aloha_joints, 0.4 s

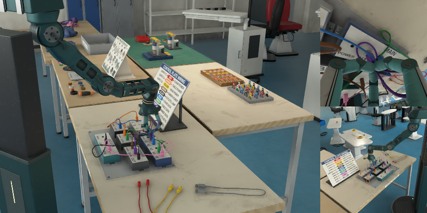R joints 22 36 48 17 -85 101, 504 -194 908, -27 -30 -91, -49 -78 40, 0, tips 0 -6 135, 8 5 138, -8 4 138. Torso joints 828. Base. Camera -929 -1142 1744, 79 49 -37, 53 -85 0
[0.377, 0.629, 0.845, 0.292, -1.478, 1.763, 0.00, 0.000, -0.006, 0.135, 0.008, 0.005, 0.138, -0.008, 0.004, 0.138, 0.828, 0.000, 0.000, 0.000]

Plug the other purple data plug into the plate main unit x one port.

[0.437, 0.587, 0.908, 0.412, -1.487, 1.690, 0.01, 0.000, 0.004, 0.127, -0.011, -0.006, 0.121, 0.012, -0.007, 0.120, 0.828, 0.000, 0.000, 0.000]
